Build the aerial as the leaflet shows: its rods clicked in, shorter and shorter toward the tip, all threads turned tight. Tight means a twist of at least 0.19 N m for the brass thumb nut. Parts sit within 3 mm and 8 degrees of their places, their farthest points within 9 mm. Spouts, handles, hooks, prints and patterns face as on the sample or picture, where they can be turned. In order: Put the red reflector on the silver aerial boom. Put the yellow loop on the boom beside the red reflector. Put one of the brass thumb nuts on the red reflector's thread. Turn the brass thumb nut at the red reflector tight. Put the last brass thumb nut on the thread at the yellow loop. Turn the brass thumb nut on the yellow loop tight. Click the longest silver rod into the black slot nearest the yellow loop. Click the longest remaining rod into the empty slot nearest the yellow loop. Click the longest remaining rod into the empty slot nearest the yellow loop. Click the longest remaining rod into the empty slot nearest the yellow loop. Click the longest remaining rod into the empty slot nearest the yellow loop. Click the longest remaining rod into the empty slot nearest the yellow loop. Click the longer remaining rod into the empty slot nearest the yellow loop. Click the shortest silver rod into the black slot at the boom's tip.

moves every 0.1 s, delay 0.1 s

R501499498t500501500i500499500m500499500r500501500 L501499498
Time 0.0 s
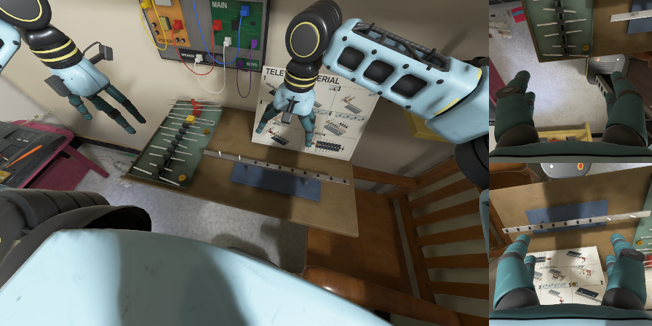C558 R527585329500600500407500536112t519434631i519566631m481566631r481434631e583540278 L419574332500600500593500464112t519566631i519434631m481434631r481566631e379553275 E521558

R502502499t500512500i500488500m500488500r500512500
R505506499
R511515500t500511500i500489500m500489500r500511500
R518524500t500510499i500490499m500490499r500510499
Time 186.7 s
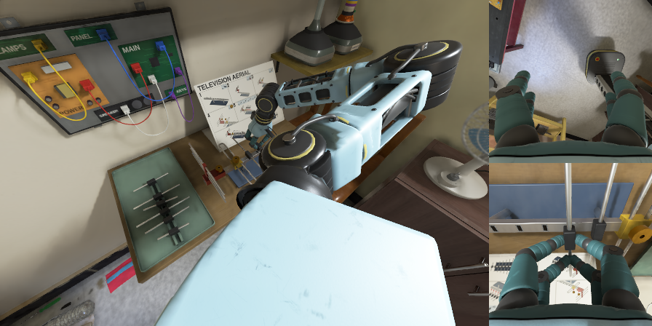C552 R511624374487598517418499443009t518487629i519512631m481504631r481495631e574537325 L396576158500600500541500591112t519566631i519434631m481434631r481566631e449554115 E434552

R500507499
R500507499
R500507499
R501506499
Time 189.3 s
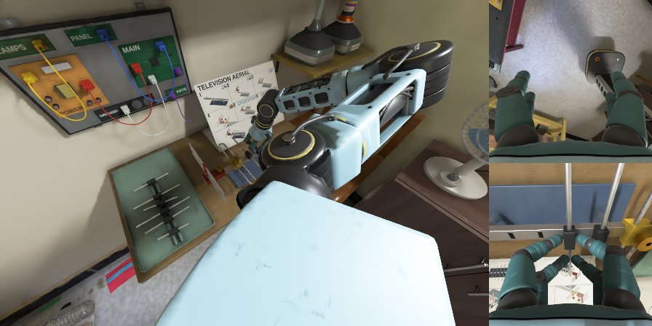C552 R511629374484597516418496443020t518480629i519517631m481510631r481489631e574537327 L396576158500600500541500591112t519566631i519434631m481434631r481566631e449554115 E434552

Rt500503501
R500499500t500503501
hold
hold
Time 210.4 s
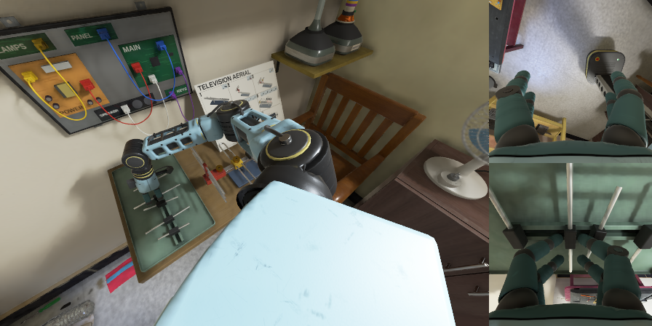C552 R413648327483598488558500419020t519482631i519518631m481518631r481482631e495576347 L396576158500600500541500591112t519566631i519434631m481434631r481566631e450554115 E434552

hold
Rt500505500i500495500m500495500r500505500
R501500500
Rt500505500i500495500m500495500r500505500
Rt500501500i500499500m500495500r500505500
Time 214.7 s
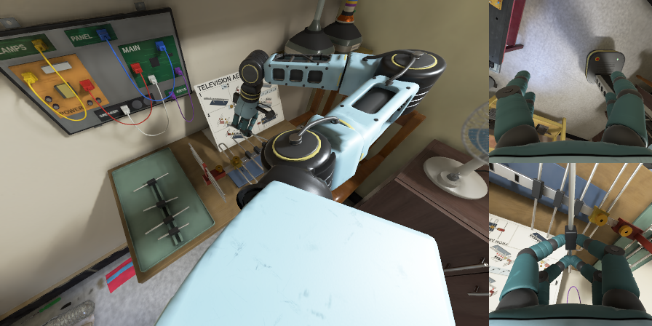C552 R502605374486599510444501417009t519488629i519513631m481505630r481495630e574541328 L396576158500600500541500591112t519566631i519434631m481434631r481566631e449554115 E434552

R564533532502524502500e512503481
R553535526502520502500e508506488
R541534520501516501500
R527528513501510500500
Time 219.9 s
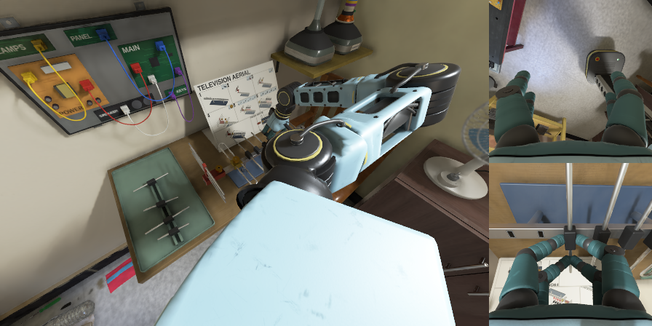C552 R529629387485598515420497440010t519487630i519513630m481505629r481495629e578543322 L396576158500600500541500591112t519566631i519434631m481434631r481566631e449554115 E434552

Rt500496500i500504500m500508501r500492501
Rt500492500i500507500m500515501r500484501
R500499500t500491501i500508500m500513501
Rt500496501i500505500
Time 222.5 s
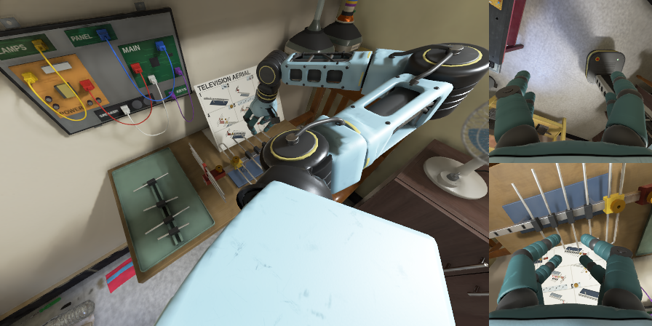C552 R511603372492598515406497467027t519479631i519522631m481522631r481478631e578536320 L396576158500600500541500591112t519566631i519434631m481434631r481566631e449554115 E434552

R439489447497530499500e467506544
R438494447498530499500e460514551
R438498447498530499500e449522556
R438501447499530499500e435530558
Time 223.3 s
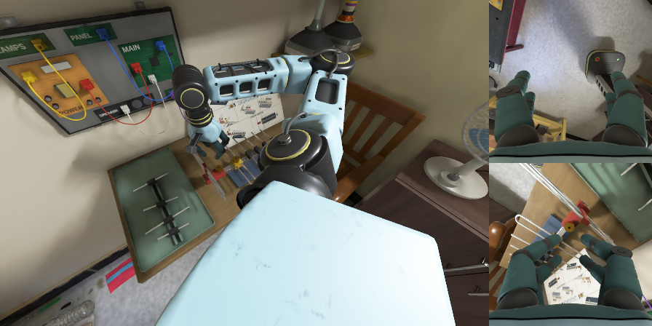C552 R472601340506599513405501530027t519479631i519522631m481522631r481478631e547547350 L396576158500600500541500591112t519566631i519434631m481434631r481566631e449554115 E434552

R440521448502529499500e402546507
R441526448502528499500e407535496
R444534450503527499500e415523488
R447541452503526500500e424520481
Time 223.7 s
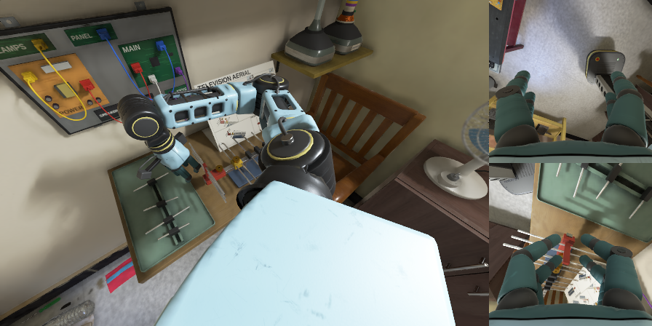C552 R454608325512599512419503558027t519479631i519522631m481522631r481478631e517563355 L396576158500600500541500591112t519566631i519434631m481434631r481566631e450554115 E434552

R454549458503523500500
R462555466503519500500
R472555475502514500500
R483551484501509501500
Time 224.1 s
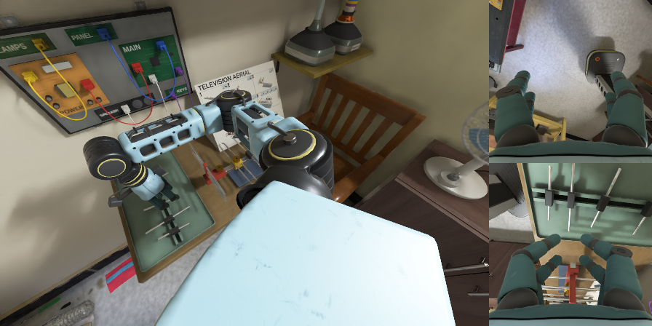C552 R439623312517598512436502576027t519479631i519522631m481522631r481478631e495569349 L396576158500600500541500591112t519566631i519434631m481434631r481566631e450554115 E434552

R491541491
R497532496
R499520499
hold
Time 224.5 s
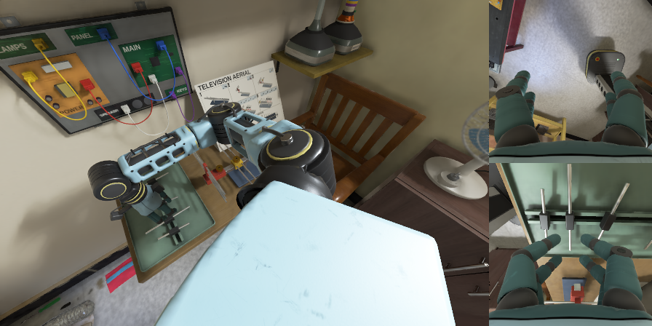C552 R435635309517598512440501580027t519479631i519522631m481522631r481478631e489576345 L396576158500600500541500591112t519566631i519434631m481434631r481566631e450554115 E434552

R501505501
hold
hold
hold
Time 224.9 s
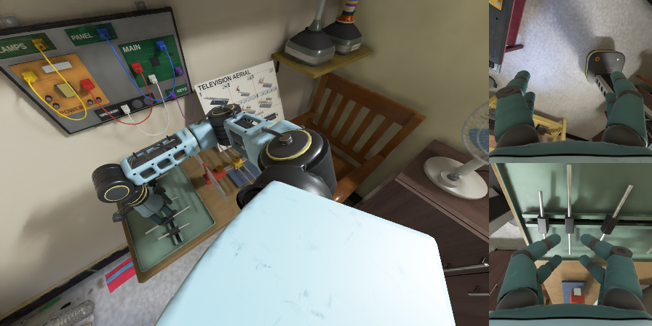C552 R435637309517598512440501580027t519479631i519522631m481522631r481478631e490577344 L396576158500600500541500591112t519566631i519434631m481434631r481566631e450554115 E434552

hold
hold
hold
R502499501
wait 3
R501501500
R502504500500501500500
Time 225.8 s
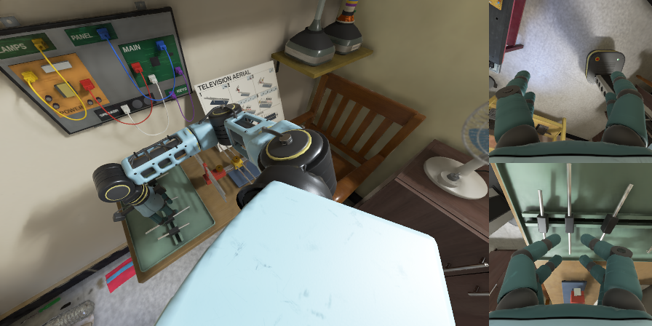C552 R435637309517598512440500580027t519479631i519522631m481522631r481478631e490577344 L396576158500600500541500591112t519566631i519434631m481434631r481566631e450554115 E434552

R502509500
R503516500
R503522500
R502524500501500500500
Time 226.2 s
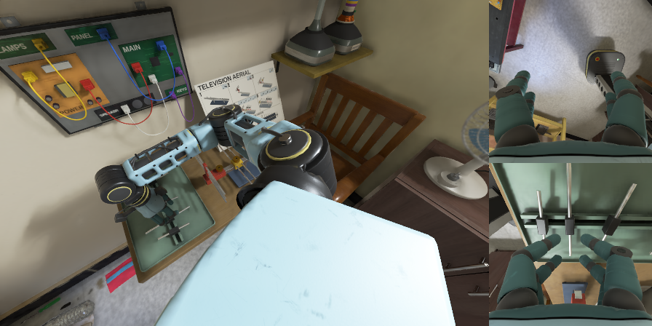C552 R436640309517598512441501581027t519479631i519522631m481522631r481478631e490578344 L396576158500600500541500591112t519566631i519434631m481434631r481566631e450554115 E434552

R501523500
R501518500
R501512500
R501506500
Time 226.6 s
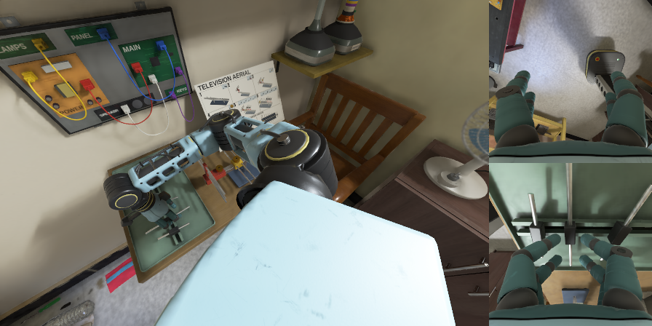C552 R436647309517598513441500581027t519479631i519522631m481522631r481478631e490580343 L396576158500600500541500591112t519566631i519434631m481434631r481566631e450554115 E434552

hold
hold
hold
Rt500505500i500496500m500496500r500505500
R501500501
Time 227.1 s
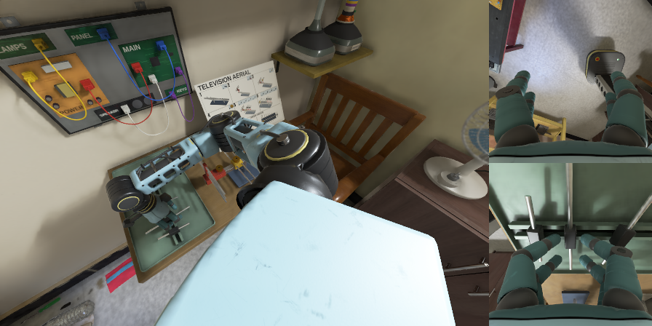C552 R436648309517598513441500581027t519479631i519522631m481522631r481478631e490581342 L396576158500600500541500591112t519566631i519434631m481434631r481566631e450554115 E434552

Rt500505500i500496500r500505500
Rt500505500i500496500m500496500r500505500
R501500500t500505500i500496500r500505500
Rt500505500i500496500m500496500r500505500
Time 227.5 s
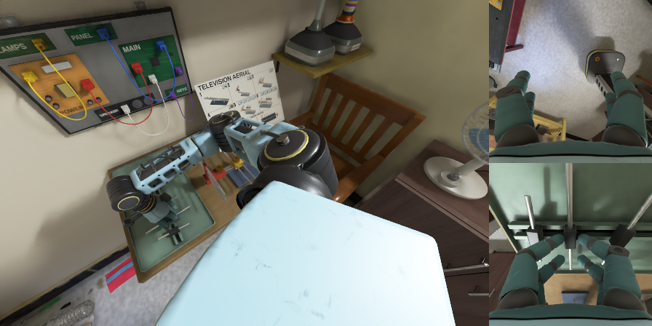C552 R436649309517598513441500581017t519484631i519518631m481518631r481484631e490581342 L396576158500600500541500591112t519566631i519434631m481434631r481566631e450554115 E434552

Rt499500500i500501500m500496500r500505500
Rt500499500r500505500
Rm500496501r500505500
Rm500496501r500505500
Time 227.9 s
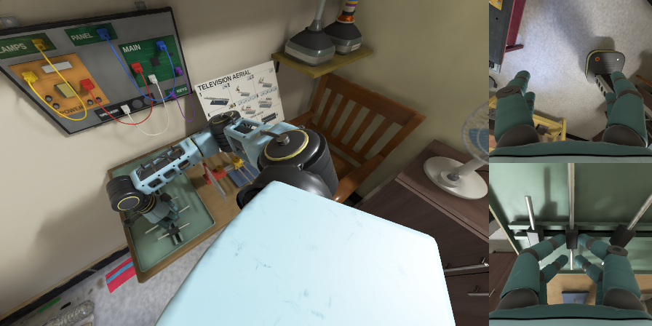C552 R436649309517598513441500581015t518486631i519518631m481514631r481489631e490581342 L396576158500600500541500591112t519566631i519434631m481434631r481566631e450554115 E434552

Rm500496500r500505500
Rm500495500
Rm500494500
hold
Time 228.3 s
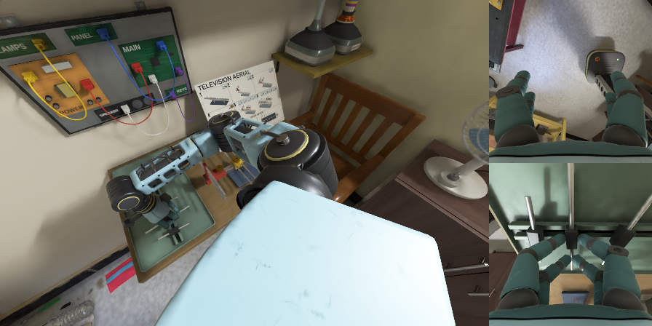C552 R436649309517598513441500581016t519486631i519518631m481510631r481494631e490581342 L396576158500600500541500591112t519566631i519434631m481434631r481566631e450554115 E434552

Rt500507497i500490497m500491495r500510495
Rt500519491i500472487m500474484r500528483
Rt500502499i500497499m500495498r500505498
Rt500512495i500480491m500478488r500521488
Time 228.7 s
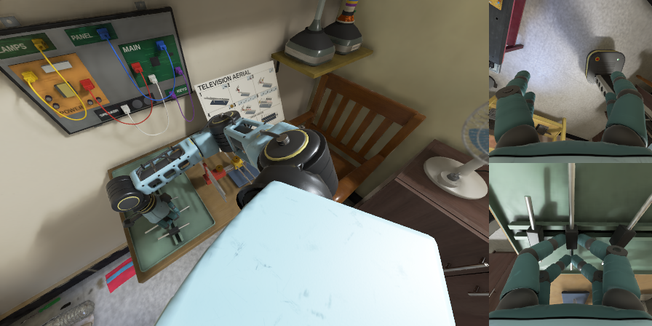C552 R436649309517598513441500581011t519488630i519515630m481506631r481496631e490581342 L396576158500600500541500591112t519566631i519434631m481434631r481566631e450554115 E434552

Rt500523487i500466478m500464473r500535473
Rt500528482i500458470m500458463r500541463
Ri500459470
Rt500527483m500459464
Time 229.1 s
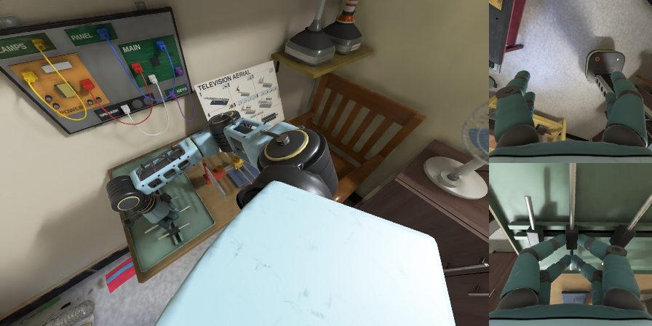C552 R436649309517598513441500581009t519489629i519515630m481505631r481496631e490581342 L396576158500600500541500591112t519566631i519434631m481434631r481566631e450554115 E434552

Rt500526484
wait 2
R502494500e499495502
R502487501
R502473501
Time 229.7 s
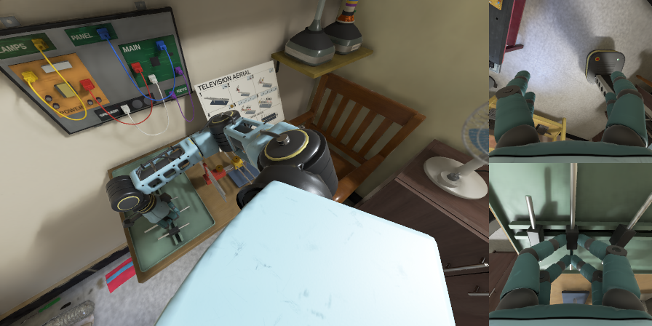C552 R436648309517598513441500581009t519490629i519515630m481505631r481496631e490581342 L396576158500600500541500591112t519566631i519434631m481434631r481566631e450554115 E434552

R502460502
R505444504499498500500
R510433508499496500500
R519427515499492500500e516464520
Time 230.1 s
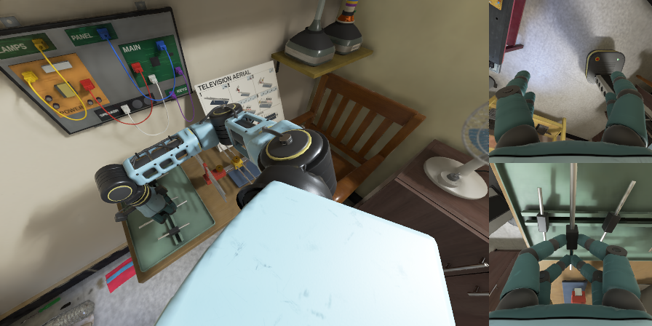C552 R437635309516598512440500580009t519490629i519515630m481505631r481496631e491577345 L396576158500600500541500591112t519566631i519434631m481434631r481566631e450554115 E434552

R528426523499489500500e527457524
R538431531498485500500e541457525
R546438537498481500500
R553448542498478500500
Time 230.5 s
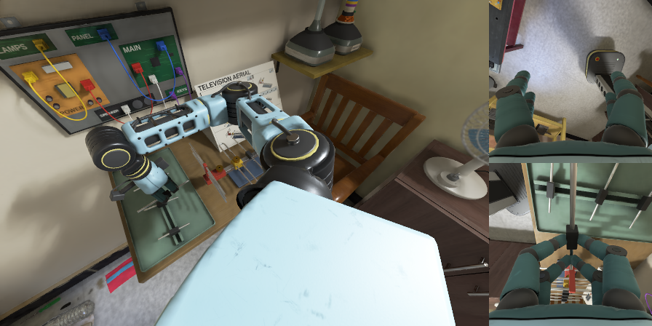C552 R445613316514598513431500572009t519490629i519515630m481505631r481496631e498565352 L396576158500600500541500591112t519566631i519434631m481434631r481566631e450554115 E434552

R557457546498476500500
R561466549498475500500
R563473551499474500500
R565480552499473500500
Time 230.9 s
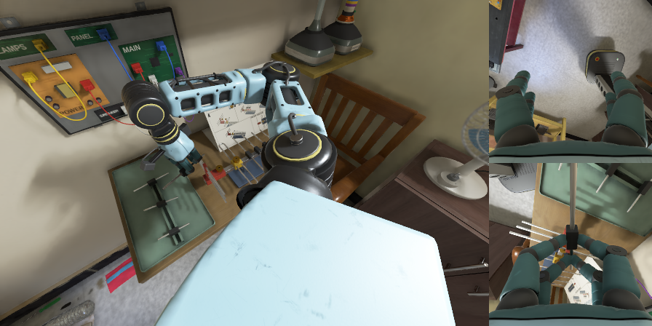C552 R462600330509599513415501552009t519490629i519515630m481505631r481496631e522556356 L396576158500600500541500591112t519566631i519434631m481434631r481566631e450554115 E434552

R565486552500473500500
R565491553500472500500
R566496553500472500500
R566500554501472500500e572483443
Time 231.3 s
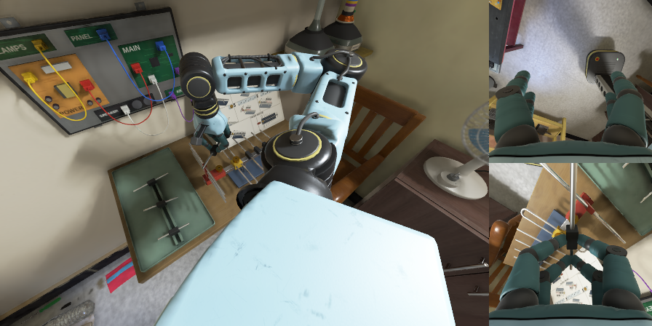C552 R481595347504599514403500525009t519490629i519515630m481505631r481496631e552547348 L396576158500600500541500591112t519566631i519434631m481434631r481566631e449554115 E434552

R566504553501472500500e560490443
R566507553502473501500
R565512553502473501500
R565516553503473500500
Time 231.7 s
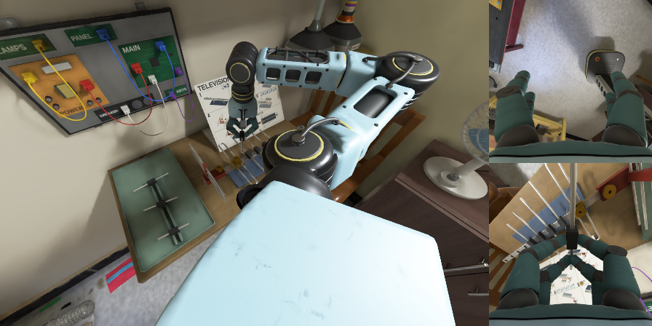C552 R501597363498599515400499495009t519490629i519515630m481505631r481496631e572543330 L396576158500600500541500591112t519566631i519434631m481434631r481566631e449554115 E434552

R564520552503473500500t500525485i500459469e520503468
R564526551504474500500e514506476
R562531550504475500500e509509485
R557537546504477500500e505512493
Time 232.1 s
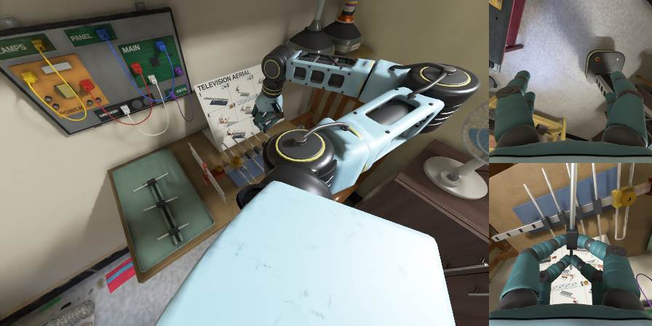C552 R520603379492598516406498466009t519490629i519515630m481505631r481496631e579543319 L396576158500600500541500591112t519566631i519434631m481434631r481566631e449554115 E434552

R550541541504479500500
R540542531503484499500
R529539522503488499500
R517532513
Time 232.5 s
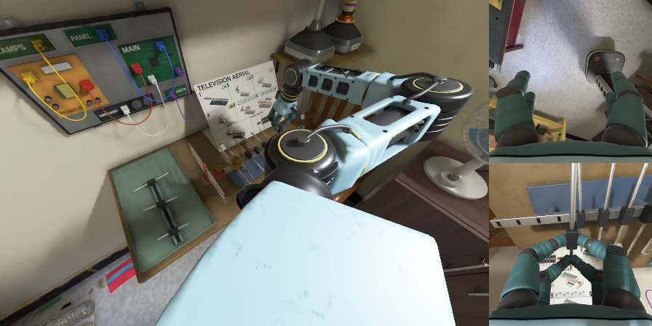C552 R535615391488598516415499447009t519490629i519515630m481505631r481496631e580547318 L396576158500600500541500591112t519566631i519434631m481434631r481566631e449554115 E434552

R509524507
hold
R502507501
hold
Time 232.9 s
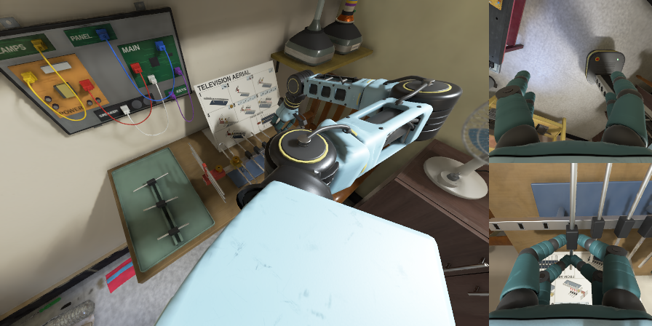C552 R539623394488598517418500443009t519490629i519515630m481505631r481496631e580549319 L396576158500600500541500591112t519566631i519434631m481434631r481566631e449554115 E434552

hold
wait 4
R499500499
hold
hold
